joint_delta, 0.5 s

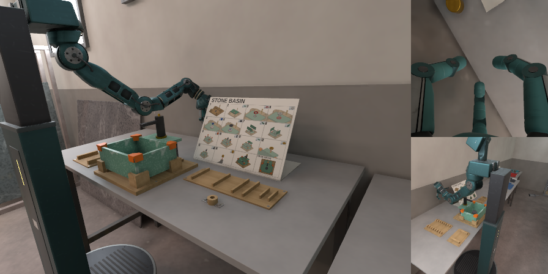R joints 14 43 71 -38 -76 -137, 628 -232 109, 8 -21 -97, -48 85 -22, 46, tips 0 -31 152, 27 15 152, -27 16 153. Torso joints 640. Base. Camera -354 -1028 383, 73 63 -26, 63 -77 -7

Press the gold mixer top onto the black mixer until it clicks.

R500505510502489491501t500500500i500500500m499500499 T449 B500500500
